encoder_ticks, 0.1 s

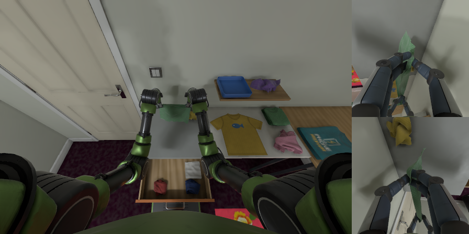R joints -14 19 106 -9 -72 -161, 651 -87 1075, 24 13 -96, -97 7 -23, 0, tips 0 -7 146, 12 4 147, -12 3 147. L joints -12 18 108 -8 -72 -162, 650 108 1074, 24 -12 -96, 97 10 23, 0, tips 0 5 147, 12 -6 148, -12 -5 148. Torso joints 705. Base. Head 0 55. Camera 107 0 1700, 57 0 -82, 0 -100 0
1889,2268,3258,1949,1225,211,0,0,-7,146,12,4,147,-12,3,147,1913,2257,3273,1951,1225,209,0,0,5,147,12,-6,148,-12,-5,148,705,0,0,2048,2047,2673

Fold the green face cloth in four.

1889,2268,3259,1949,1225,211,0,0,6,140,12,-7,142,-12,-7,142,1913,2256,3273,1952,1225,208,0,0,-11,139,12,8,142,-12,10,142,705,0,0,2048,2047,2673
